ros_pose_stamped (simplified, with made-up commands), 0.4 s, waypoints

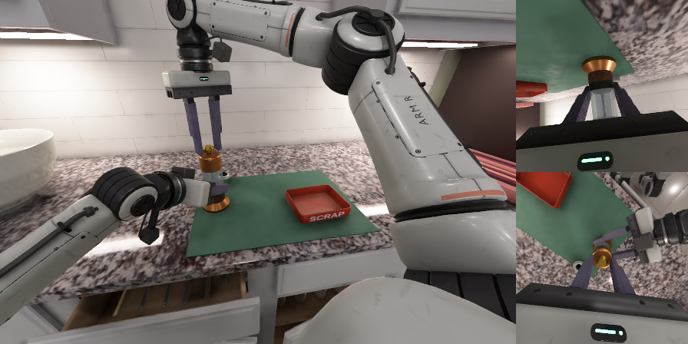R 521 -289 183, 0 0 -100, 11 99 0, 38. L 521 -290 66, 39 -77 -50, 89 45 0, 52. Base. Head -46 29. Camera 133 -65 350, 61 -63 -48, -72 -70 0
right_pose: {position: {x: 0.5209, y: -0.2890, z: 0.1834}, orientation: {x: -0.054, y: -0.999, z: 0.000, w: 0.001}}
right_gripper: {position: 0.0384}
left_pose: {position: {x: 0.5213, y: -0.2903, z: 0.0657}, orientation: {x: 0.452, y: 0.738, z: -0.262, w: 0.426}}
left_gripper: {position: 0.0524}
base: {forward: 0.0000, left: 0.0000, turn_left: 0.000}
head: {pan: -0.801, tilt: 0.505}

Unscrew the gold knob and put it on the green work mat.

right_pose: {position: {x: 0.5211, y: -0.2883, z: 0.1833}, orientation: {x: -0.509, y: -0.861, z: 0.000, w: 0.001}}
left_pose: {position: {x: 0.5213, y: -0.2902, z: 0.0657}, orientation: {x: 0.452, y: 0.738, z: -0.263, w: 0.426}}
left_gripper: {position: 0.0401}
base: {forward: 0.0001, left: 0.0000, turn_left: 0.000}
